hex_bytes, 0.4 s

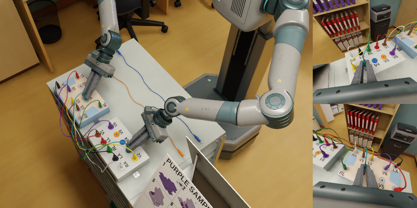R -302 1169 838, -45 69 -56, -78 0 62, 11. L -101 1169 589, -67 70 -27, -37 1 93, 11. Base. Camera 1241, 0 83 56, 100 0 0

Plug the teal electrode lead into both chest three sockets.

7D380082C800800800FFF7D37FB823800800800FFF800800800
